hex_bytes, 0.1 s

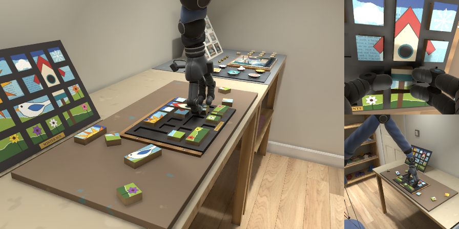R 106 342 909, 18 98 8, 40 -15 91, 29, tips 0 -26 159, 15 25 160, -15 25 160. Base. Camera 1190, 1 38 93, 100 -3 0

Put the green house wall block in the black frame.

7FA7F980E8268AC816E7D8008008008008008008008008007FF8007FD
